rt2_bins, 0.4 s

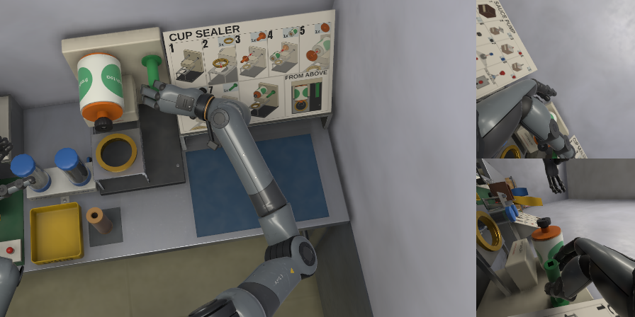R 670 -326 1038, 79 22 -58, 21 79 58, 34, tips 17 21 124, 26 72 125, 6 72 125, -13 41 62. L 562 8 1204, 28 -95 16, -96 -27 9, 96, tips 17 13 122, 29 -106 123, 6 -107 125, -18 -107 121. Base. Camera 15 -227 2228, 32 -16 -93, -44 -90 1

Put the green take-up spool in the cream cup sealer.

0 109 122 143 128 128 128 167 128 129 128 128 128 128 128 128 128 128 128 129 128 128 128 128 128 128 0 128 128 128 128 128 128 128 128 128 128 128 128 128 128 128
